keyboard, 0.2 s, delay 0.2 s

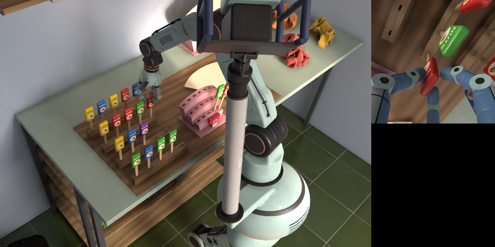R -81 1086 1165, -5 100 -3, -68 -1 73, 24, tips 0 -20 147, 17 10 147, -18 10 146. Base. Camera 1242, 4 73 69, 100 -6 0

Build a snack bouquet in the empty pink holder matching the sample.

> x9 index -3 -2 0 middle 3 -2 1
